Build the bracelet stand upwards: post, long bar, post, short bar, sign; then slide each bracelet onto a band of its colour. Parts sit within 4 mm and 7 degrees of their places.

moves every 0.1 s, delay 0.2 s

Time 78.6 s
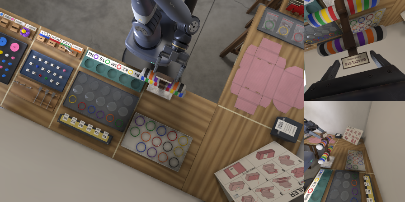C586 R516695295464549421591499458096e482607366

R494483507501509486500
R487486497502513480476
R481492488502515478500
R478500482503516478500
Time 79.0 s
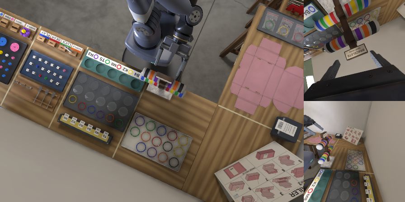C586 R514688298465558426582482446094e470610372

R476508477504517478500
R474513473504518478500
R472517469503518479500
R471520467502518480500
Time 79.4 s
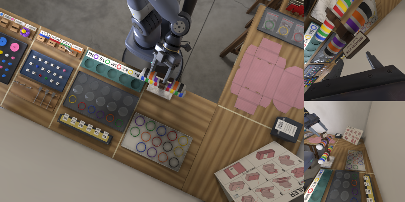C586 R504690288469572438556461427072e475611385

R471522465502518479500
R472524464502518479500
R473525463502519479500
R474526463502519480500
